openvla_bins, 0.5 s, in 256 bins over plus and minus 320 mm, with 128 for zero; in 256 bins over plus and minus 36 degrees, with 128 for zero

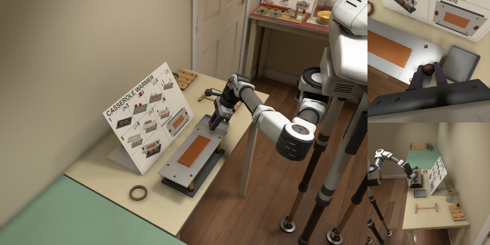R 119 10 1339, -40 70 59, -8 -67 74, 26. Base. Camera 1011, -1 -75 -66

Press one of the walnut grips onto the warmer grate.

128 128 128 128 128 128 102 128 128 128
